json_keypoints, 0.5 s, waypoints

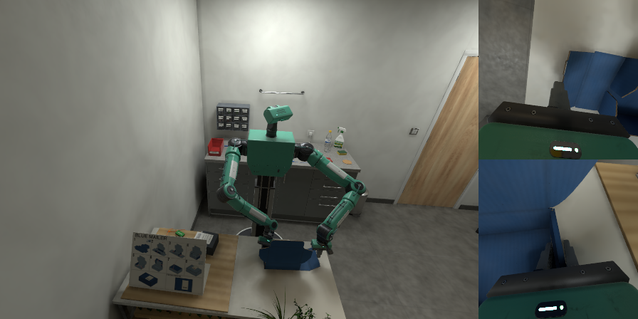R 588 2 907, 70 -16 -70, 2 -97 24, 23. L 546 343 927, 0 3 -100, 8 -100 -3, 0. Base. Camera 1514 -89 2122, -87 -8 -49, -10 99 2
{"right": {"points": [504.8, 20.3, 990.7, 588.0, 22.7, 901.6, 588.9, -19.4, 911.8]}, "left": {"points": [545.6, 340.0, 1047.0, 546.6, 333.2, 926.8, 545.1, 353.2, 927.3]}, "base": [0.0, 0.0, 0.000]}

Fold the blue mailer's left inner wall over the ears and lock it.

{"right": {"points": [504.4, 22.0, 980.6, 588.7, 21.6, 892.9, 588.9, -17.8, 902.6]}, "left": {"points": [546.8, 312.2, 1057.0, 547.6, 303.2, 937.0, 546.3, 323.1, 937.1]}, "base": [-0.1, -0.1, 0.000]}
